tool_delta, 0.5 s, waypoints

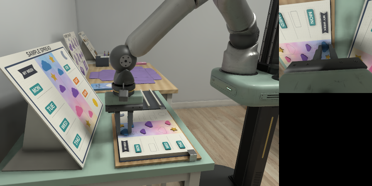R -46 319 567, 0 100 0, -99 0 -16, 24. Base. Camera 356, 0 33 94, 100 -1 0

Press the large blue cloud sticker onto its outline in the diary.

R500501500501500500505
